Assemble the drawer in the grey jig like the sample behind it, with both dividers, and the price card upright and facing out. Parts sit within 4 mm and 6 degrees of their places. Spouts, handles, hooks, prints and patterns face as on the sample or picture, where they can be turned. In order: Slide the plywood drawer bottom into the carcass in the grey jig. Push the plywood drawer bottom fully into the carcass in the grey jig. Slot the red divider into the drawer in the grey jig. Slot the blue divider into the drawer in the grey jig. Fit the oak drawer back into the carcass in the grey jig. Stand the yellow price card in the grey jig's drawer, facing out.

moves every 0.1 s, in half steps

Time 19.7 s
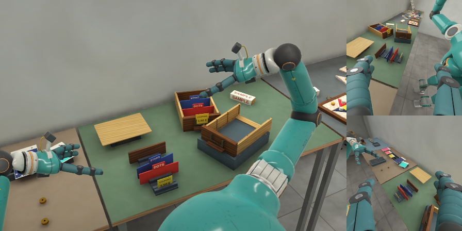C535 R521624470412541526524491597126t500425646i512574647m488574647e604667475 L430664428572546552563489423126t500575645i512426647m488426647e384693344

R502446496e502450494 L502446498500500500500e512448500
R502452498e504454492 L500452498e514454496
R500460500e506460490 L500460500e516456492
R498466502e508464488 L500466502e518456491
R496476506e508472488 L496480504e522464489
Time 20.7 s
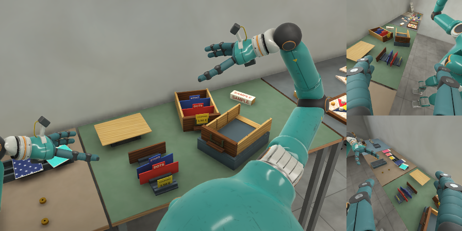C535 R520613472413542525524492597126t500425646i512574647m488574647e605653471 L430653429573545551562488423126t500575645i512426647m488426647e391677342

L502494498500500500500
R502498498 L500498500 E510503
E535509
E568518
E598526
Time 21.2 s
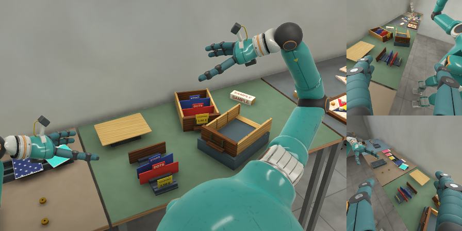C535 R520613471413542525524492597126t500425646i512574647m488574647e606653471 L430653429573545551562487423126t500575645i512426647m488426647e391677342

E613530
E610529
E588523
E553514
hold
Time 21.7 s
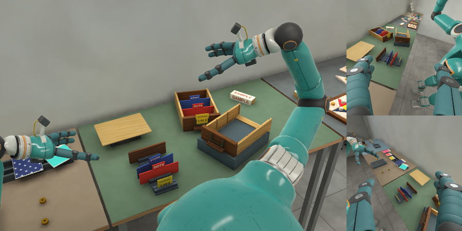C535 R520612471413542525524492597126t500425646i512574647m488574647e606653471 L430653429573545551562487423126t500575645i512426647m488426647e391677342

hold
hold
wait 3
B500501499
B502504494
B506511485
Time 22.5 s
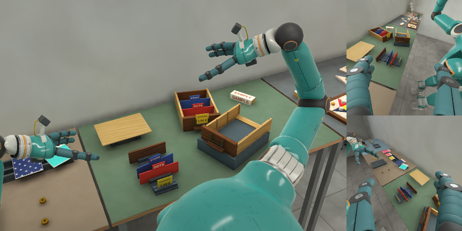C535 R521612471413542526525492596126t500425646i512574647m488574647e606653470 L430653429573545551562488422126t500575645i512426647m488426647e390677343

B510518474
B514524466
B516529460
B518532456
B518532455
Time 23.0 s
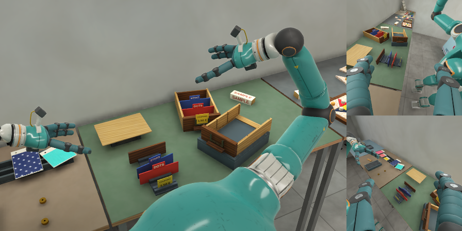C535 R520612468417542537537492592126t500425646i512574647m488574647e604653456 L425653438579545541551488415126t500575645i512426647m488426647e374677358

B517530457
B515527461
B513522468
B509516476
B505509486
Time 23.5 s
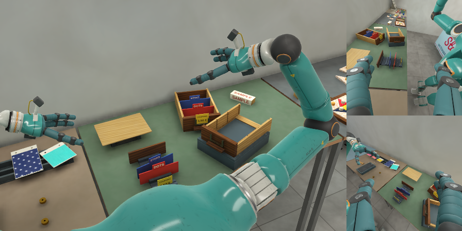C535 R519612464423542548549492586126t500425646i512574647m488574647e601653441 L420653448584545530539487409126t500575645i512426647m488426647e360677375

hold
hold
hold
hold
hold
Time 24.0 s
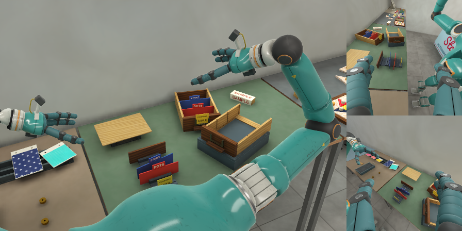C535 R520612464423542549550492586126t500425646i512574647m488574647e601653440 L421653448584545529538488408126t500575645i512426647m488426647e359677376

hold
hold
R498508505497502501500t500502500i500498500m500498500
R492520514494504504500t500511500i500489500m500489500
R481536527485508509500t500512500i500488500m500488500
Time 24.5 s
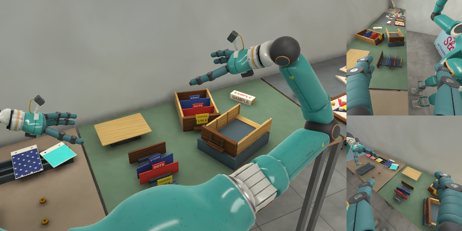C535 R519615465424542549552494586123t500429646i512569647m488569647e601654441 L421653448584545529538488408126t500575645i512426647m488426647e359677376

R474548539480512511500t500510499i500489499m500489499
R469562550476516514500t500507499i500490499m500490499
R467570555473518516500t500506500i500489500m500489500
R465574554473516516500t500506500i500488500m500488500
R464574556473516516500t500506500i500488500m500488500
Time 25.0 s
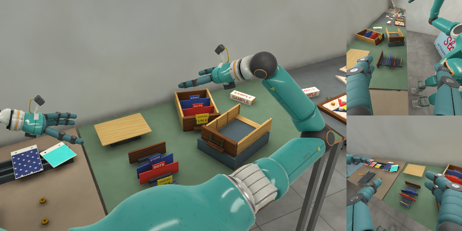C535 R510632479425544549562521576091t500443646i512551647m488551647e600664441 L421653448584545529538488408126t500575645i512426647m488426647e359677376

R464574556471518516500t500508500i500488500m500488500
R464574556471518516500t500508500i500488500m500488500
R464574556473518516500t500509500i500488500m500488500
R464572556473518516500t500509500i500488500m500488500
R464572556471518516500t500509500i500489500m500489500
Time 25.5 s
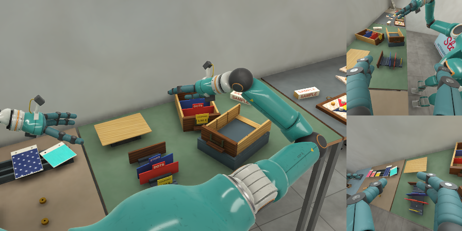C535 R500652495426546550568548556060t500455646i512533647m488533647e597673443 L421653448584545529538488408126t500575645i512426647m488426647e359677376

R464574556471518516500t500510500i500495500m500495500e468544518
R464574556473518516500t500512500i500496500m500496500
R464572556473518516500t500512500
R463574558471518516500t500503499i500495499m500495499
R464572556471518516500t500511497i500490498m500490498
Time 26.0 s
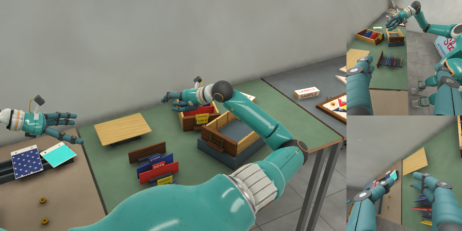C535 R491671509427548549566568531039t500470646i512526647m488526647e586685448 L421653448584545529538488408126t500575645i512426647m488426647e359677376

R464574556473518516500t500504500i500498500m500498500
R464572556473518516500t500511498i500495499m500495499
R464574556473518516500t500498501i500505501m500505501
R464576556473518516500i500505501m500505501
R465578554474518515500
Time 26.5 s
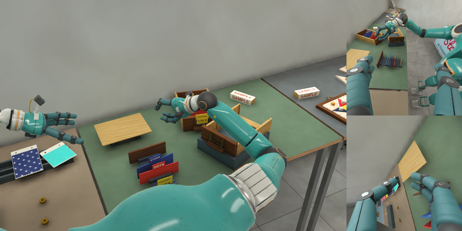C535 R481694526428550548555583497030t500475645i512523646m488523646e572696452 L421653448584545529538488408126t500575645i512426647m488426647e359677376

R467578553474518515500t500498501
R471572546476516514500
R476566540480512511500
R483546528488508508500e462516503
R490528517492506503500e474512499
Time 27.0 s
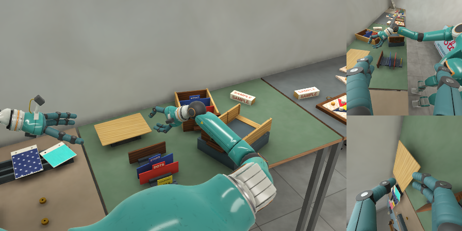C535 R473713537428551547544586474035t500473646i512525647m488525647e559702453 L421653448584545529538488408126t500575645i512426647m488426647e359677376

R494510508497504501500e488506501
R499504502
hold
hold
hold
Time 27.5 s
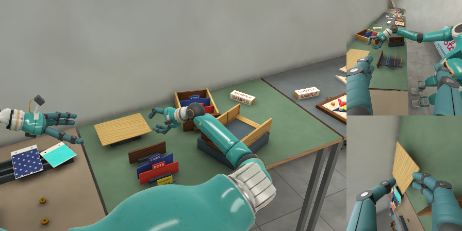C535 R473714538428551547543586472035t500473646i512525647m488525647e558703453 L421653448584545529538488408126t500575645i512426647m488426647e359677376

R500500500
Rt500504500i500496500m500496500
R500504500t500505500i500495500m500495500
R500512500t500505500i500495500m500495500
R499528502t500504499i500497499m500497499
R499538502t500512496i500491497m500491497
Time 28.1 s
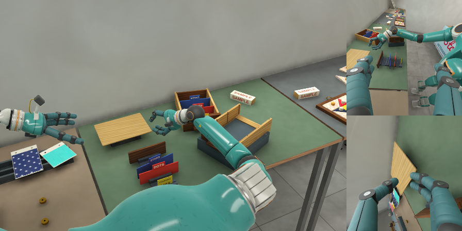C535 R473718539428552547543586472022t500480645i512519646m488519646e557704453 L421653448584545529538488408126t500575645i512426647m488426647e359677376

R499544502t500504499i500497499m500497499
R498546505t500508498i500494499m500494499
R490540509t500495502i500503502m500503502
R481530513
R471520520
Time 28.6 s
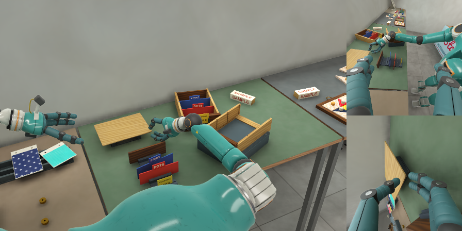C535 R470729541428552547543586472019t500482645i512517646m488517646e554707452 L421653448584545529538488408126t500575645i512426647m488426647e359677376

R466512522
R466504522i500501500m500501500
R469502519
R478502514
R488502508
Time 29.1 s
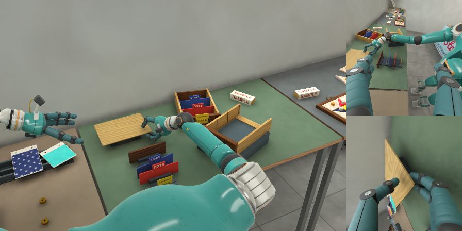C535 R462730546428552547543586472021t500481645i512519647m488519647e544704455 L421653448584545529538488408126t500575645i512426647m488426647e359677376

R496500505
R499500502
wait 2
Rt500504500i500495500m500495500
hold
Rt500504500i500495500m500495500
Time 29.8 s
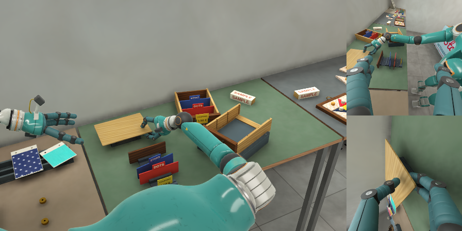C535 R462730546429552547543586472015t500483645i512515647m488515647e543703456 L421653448584545529538488408126t500575645i512426647m488426647e359677376

Rt500504500i500495500m500495500
Rt500504500i500495500m500495500
Rt500504500i500495500m500495500
Rt500504500i500494500m500494500
Rt500504501i500494500m500494500
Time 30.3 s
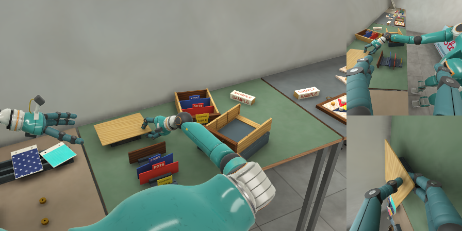C535 R462730546429552547543586472004t500489645i512509647m488509647e543703456 L421653448584545529538488408126t500575645i512426647m488426647e359677376

Rt500505498i500495498m500496498
Rt500516491i500488493m500488493
Rt500525484i500480489m500481489
Rt500526483i500479488m500479488
Ri500478488m500479488
Rt500524485
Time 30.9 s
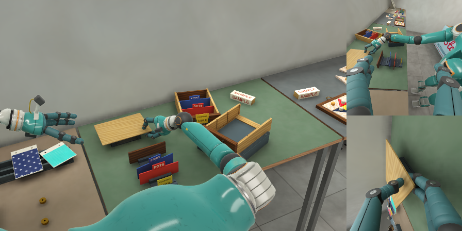C535 R462730546428551547543586472000t500492644i512507646m488507646e543703455 L421653448584545529538488408126t500575645i512426647m488426647e359677376

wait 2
R500498500501500503500
R500492500502500505500
R500484500505500509500
R503474499508500512500
R503462499511500516500
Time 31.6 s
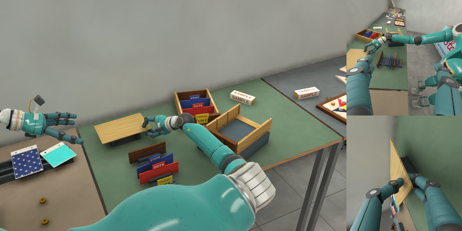C535 R462727546425545549537589475000t500492644i512507646m488506645e545705454 L421653448584545529538488408126t500575645i512426647m488426647e359677376

R503452499512500518500
R501444498514500522500
R501436498514500522500t500525485i500480490m500481491
R501432498513500521500e501508492
R502426501512500518500t500526484i500482491e499502497
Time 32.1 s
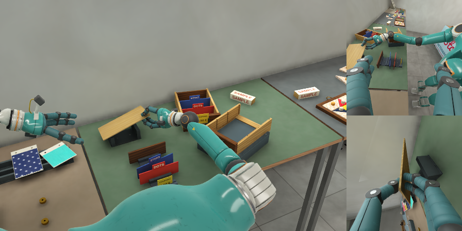C535 R462710546419524554520597486000t500490645i512504645m488506645e547708452 L421653448584545529538488408126t500575645i512426647m488426647e359677376

R500424500508500512500e502492505
R500424500504500506500t500527483i500484492
R500430500
R501442498
R501458498
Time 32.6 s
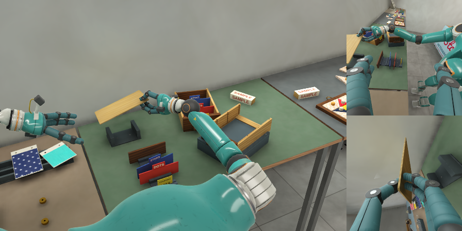C535 R462691546418518554515598490000t500490645i512504645m488506645e549703455 L421653448584545529538488408126t500575645i512426647m488426647e359677376

R500474500
R500488500
R500496500
hold
hold
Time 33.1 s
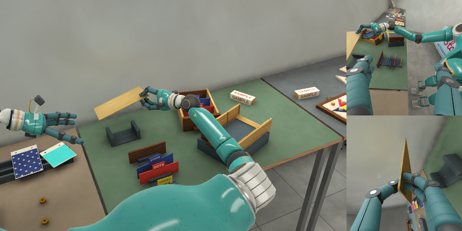C535 R462688546418518554515598490000t500490645i512504645m488506645e549702456 L421653448584545529538487408126t500575645i512426647m488426647e359677376

hold
B500498500
B500496500
Rt500528482i500485493m500482492 B500493500
B500491500
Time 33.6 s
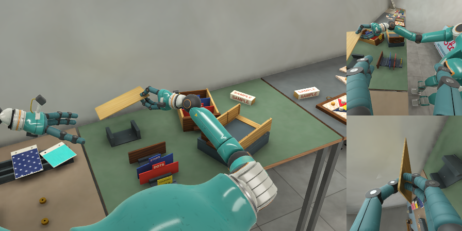C535 R464688547418518554515598490000t500490645i512504645m488506645e550702456 L422653449584545529538488408126t500575645i512426647m488426647e361677377

B501490500
B501488500
B501486500
B501484500
B501482500
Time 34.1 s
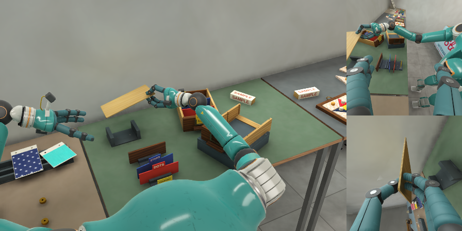C535 R470688550418518554515598490000t500490645i512504645m488506645e557702460 L428653452584545529538488408126t500575645i512426647m488426647e367677380

B500480500
B500478500
B501477500
B502475500
B502473500
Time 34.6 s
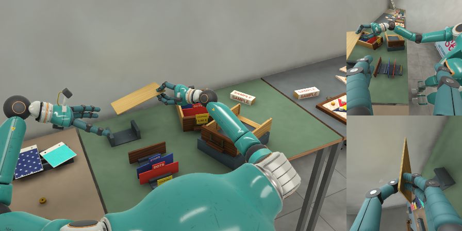C535 R481688555418518554515598490000t500490645i512504645m488506645e568702465 L439653458584545529538488408126t500575645i512426647m488426647e378677385

B501472500
B501470500
R501498498 B501469499
B501468499
B502467500
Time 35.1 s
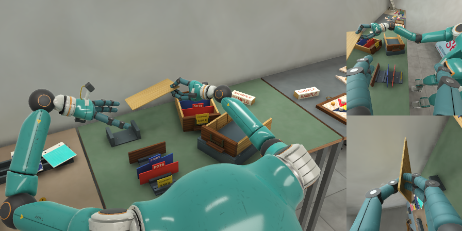C535 R496688563418518554515598490000t500490645i512504645m488506645e583702472 L454653465584545529538488408126t500575645i512426647m488426647e393677393

Rt500529481i500486494 B502465500
B502464500
B501463500
B501463500
B502462500
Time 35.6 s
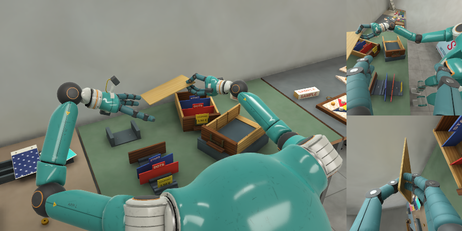C535 R514688572418518554515598490000t500490645i512505645m488506645e600702481 L472653474584545529538488408126t500575645i512426647m488426647e411677402

B502461500
B502460500
B502460499
B502460499
B501460500
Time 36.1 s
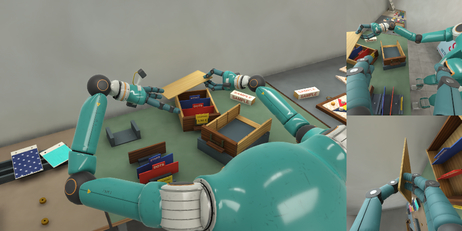C535 R534688582418518555515598490000t500490645i512505645m488506645e620702491 L492653484584545529538488408126t500575645i512426647m488426647e430677412

B502460500
B502460500
B502460500
B502460500
B502461500
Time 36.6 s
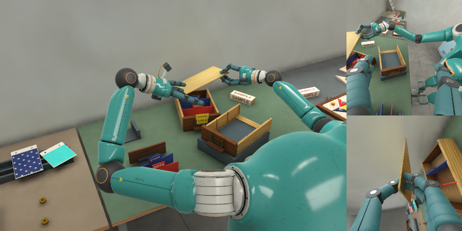C535 R553688592418518555515598490000t500490645i512505645m488506645e640702501 L511653494584545529538488408126t500575645i512426647m488426647e450677422

B501461500
B501461500
B502462500
Rt500529480i500486494m500483492 B502463500
B502464499
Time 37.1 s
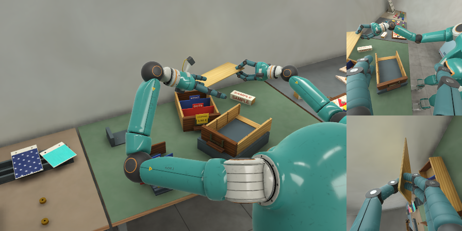C535 R572688601418518555515598490000t500490645i512505645m488506645e659702510 L530653503584545529538488408126t500575645i512426647m488426647e469677431

B501465499
B501466500
B501467500
B502468500
B502470500
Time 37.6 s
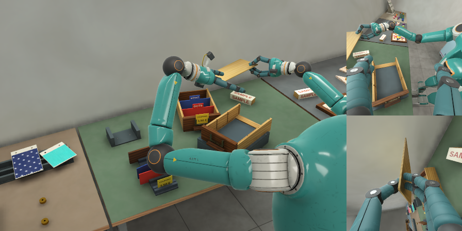C535 R589688609418518555515598490000t500491645i512505645m488506645e676702519 L547653512584545529538488408126t500575645i512426647m488426647e485677440

B501471500
B501473500
B501474500
B501476500
B501477500
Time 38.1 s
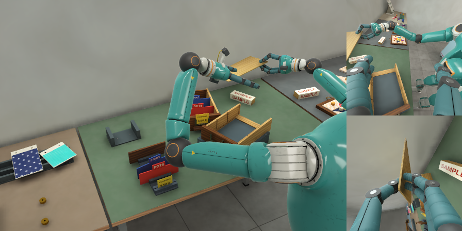C535 R603688616418518555515598490000t500491645i512505645m488506645e689702525 L560653518584545529538488408126t500575645i512426647m488426647e499677446

B501479500
B501481500
B501484500
B501485500
Rt500530479i500487494 B501487500
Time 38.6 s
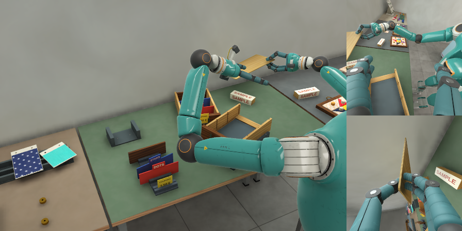C535 R611688620418518555515598490000t500491645i512505645m488506645e698702530 L569653523584545529538488408126t500575645i512426647m488426647e508677451

B500489500
B500491499
B500493499
B500495500
B500497501
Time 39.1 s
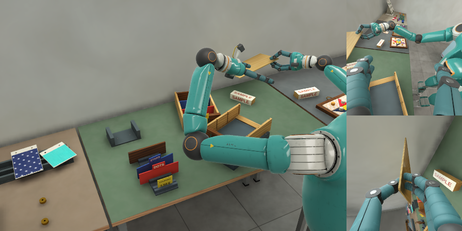C535 R616688622418518555515598490000t500491645i512505645m488506645e702702532 L574653525584545529538488408126t500575645i512426647m488426647e512677453

hold
hold
R503502493500496500500
R512506483500492500500
R523514468500486500500
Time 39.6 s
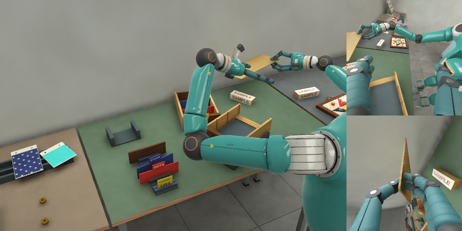C535 R617688621417518552515598490000t500491645i512505645m488506645e704702531 L574653525584545529538488408126t500575645i512426647m488426647e512677453

R531520455501480503500
R538524443501474503500
R546528435500468500500
R549530430500466500500
R545532428501466503500i500487495m500484493
